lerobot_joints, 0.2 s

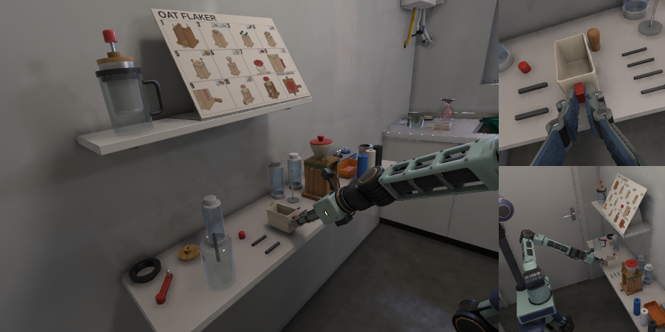R joints -95 73 -65 122 147 20 108, 548 260 59, 79 -2 -61, -2 -100 1, 11. Torso joints 355. Base. Camera 136 790 480, 71 -62 -33, -68 -73 -11
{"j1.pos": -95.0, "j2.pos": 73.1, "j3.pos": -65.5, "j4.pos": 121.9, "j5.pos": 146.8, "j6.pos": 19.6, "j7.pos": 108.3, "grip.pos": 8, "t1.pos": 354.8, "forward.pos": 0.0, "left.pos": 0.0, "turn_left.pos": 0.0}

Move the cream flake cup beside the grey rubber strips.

{"j1.pos": -95.6, "j2.pos": 77.1, "j3.pos": -66.3, "j4.pos": 120.0, "j5.pos": 147.1, "j6.pos": 20.9, "j7.pos": 111.3, "grip.pos": 0, "t1.pos": 353.6, "forward.pos": 0.0, "left.pos": 0.2, "turn_left.pos": 0.0}
